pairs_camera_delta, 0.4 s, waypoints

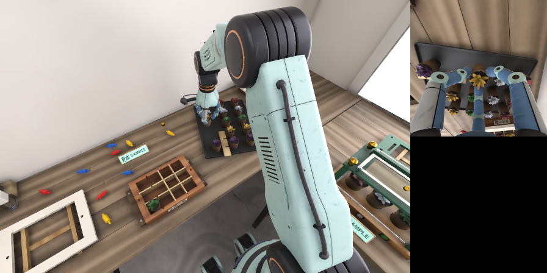R 7 -79 812, 0 63 77, 18 -76 62, 32, tips 0 -23 147, 20 12 146, -22 12 146. Base. Camera 657, 0 -63 -78

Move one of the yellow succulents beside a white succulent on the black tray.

position x=+0 y=+17 z=+21 rotation rx=+0.4 ry=+0.0 rz=+0.0 grip=-15 thumb thumb_x=+0 thumb_y=+9 thumb_z=-4 index index_x=-10 index_y=-7 index_z=-4 middle middle_x=+11 middle_y=-6 middle_z=-5
